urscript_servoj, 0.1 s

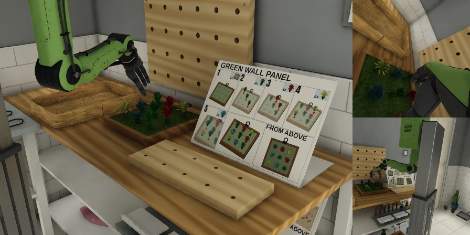R joints -1 -6 100 -54 -42, 506 -133 170, 24 -32 -92, 84 53 4, 74, tips 15 2 124, 21 91 125, 4 91 125, -12 92 122. Torso joints 890. Base. Camera -603 -776 549, 84 39 -36, 41 -91 -4
servoj([-0.0210, -0.0981, 1.7518, -0.9508, -0.7389])
rq_move(59)
set_thumb([0.015, 0.002, 0.124])
set_index([0.021, 0.091, 0.125])
set_middle([0.004, 0.091, 0.125])
set_ring([-0.012, 0.092, 0.122])
set_torso([0.890])
set_base([0.000, 0.000, 0.0000])

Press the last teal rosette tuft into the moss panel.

halt
